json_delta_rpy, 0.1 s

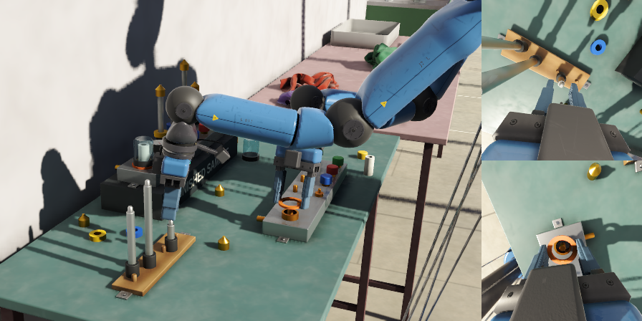R 435 222 77, 3 27 -96, 99 -10 0, 56. L 636 426 104, 13 4 -99, 31 -95 0, 32. Base. Camera 109 1485 655, 31 -88 -35, -94 -35 3

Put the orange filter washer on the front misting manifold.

{"right": {"position": {"x": 0.0, "y": 0.3, "z": -2.7}, "grip": 0.51}}
